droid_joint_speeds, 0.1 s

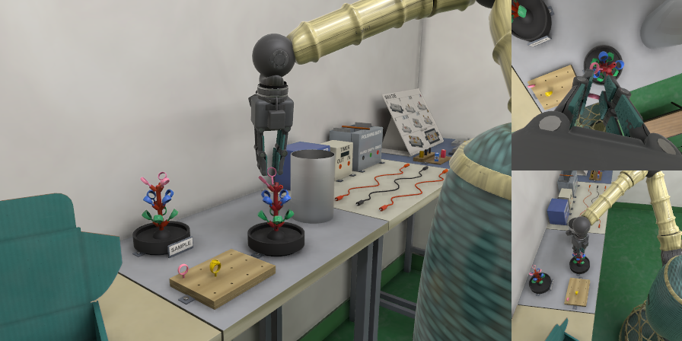R joints 157 36 37 119 125 69 90, 618 -203 1033, 13 -9 -99, -61 -79 -1, 21. Torso joints 472. Camera 41 515 1261, 63 -73 -26, -76 -65 -2

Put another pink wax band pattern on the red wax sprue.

[-0.11, 0.28, -0.22, -0.50, 0.52, 0.30, 0.13, 0.82, 0.000]
